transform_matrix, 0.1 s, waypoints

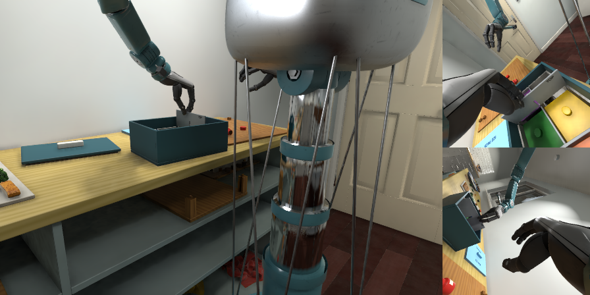R 418 -165 1019, 61 51 -60, 0 77 64, 47, tips 15 16 124, 24 78 125, 7 78 125. L 423 100 931, 1 -14 -99, -7 99 -14, 0, tips 15 -41 123, 24 -53 125, 7 -53 124. Base. Camera -415 565 1068, 78 -57 -27, -59 -81 2
right matrix: -0.789 -0.002 0.615 0.418 0.394 0.765 0.509 -0.165 -0.471 0.644 -0.603 1.019; gripper: 0.047; thumb: 0.015 0.016 0.124; index: 0.024 0.078 0.125; middle: 0.007 0.078 0.125
left matrix: -0.997 -0.070 0.008 0.423 -0.071 0.988 -0.140 0.100 0.002 -0.140 -0.990 0.931; gripper: 0.000; thumb: 0.015 -0.041 0.123; index: 0.024 -0.053 0.125; middle: 0.007 -0.053 0.124
base: 0.000 0.000 0.000

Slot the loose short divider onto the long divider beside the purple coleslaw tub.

right matrix: -0.789 -0.006 0.615 0.419 0.393 0.763 0.513 -0.166 -0.472 0.646 -0.599 1.019; thumb: 0.015 0.015 0.124; index: 0.024 0.078 0.126; middle: 0.007 0.078 0.126
left matrix: -0.997 -0.070 0.008 0.422 -0.071 0.988 -0.140 0.100 0.002 -0.140 -0.990 0.925; thumb: 0.024 -0.087 0.090; index: 0.017 -0.027 0.110; middle: 0.004 -0.029 0.108
